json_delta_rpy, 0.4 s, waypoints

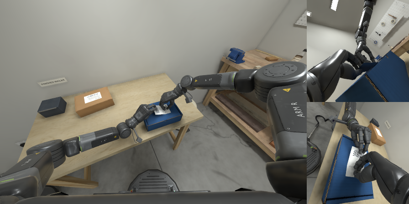R 492 -95 947, 0 0 -100, 2 100 0, 4, tips 16 39 123, 24 58 124, 6 57 124, -10 40 63, -21 39 57. L 473 -15 961, 67 -64 -39, -14 40 -90, 1, tips 16 -39 124, 23 -55 124, 6 -54 125, -10 -43 56, -22 -42 51. Base. Head -1 48. Camera 70 -1 1479, 67 -1 -74, -2 -100 0

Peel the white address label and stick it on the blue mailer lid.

{"right": {"position": {"x": -0.1, "y": -4.0, "z": -8.0}, "rotation": {"roll": 0.0, "pitch": 0.1, "yaw": 0.0}, "grip": 0.09, "thumb": {"thumb_x": 0.0, "thumb_y": -3.7, "thumb_z": 1.1}, "index": {"index_x": 0.0, "index_y": -0.3, "index_z": 0.2}, "middle": {"middle_x": -0.5, "middle_y": 1.7, "middle_z": 0.3}, "ring": {"ring_x": 0.0, "ring_y": 1.0, "ring_z": -1.9}, "little": {"little_x": -0.1, "little_y": 1.0, "little_z": -1.8}}, "left": {"position": {"x": -9.5, "y": 25.2, "z": 5.0}, "rotation": {"roll": 0.0, "pitch": -0.2, "yaw": 1.0}, "grip": 0.15, "thumb": {"thumb_x": -2.2, "thumb_y": 7.9, "thumb_z": -0.7}, "index": {"index_x": 0.0, "index_y": -5.6, "index_z": 0.5}, "middle": {"middle_x": 0.0, "middle_y": -6.6, "middle_z": 0.1}, "ring": {"ring_x": 0.0, "ring_y": 2.0, "ring_z": 4.3}, "little": {"little_x": 0.5, "little_y": 1.6, "little_z": 4.6}}, "base": {"forward": 0.0, "left": -0.6, "turn_left": 0.0}}
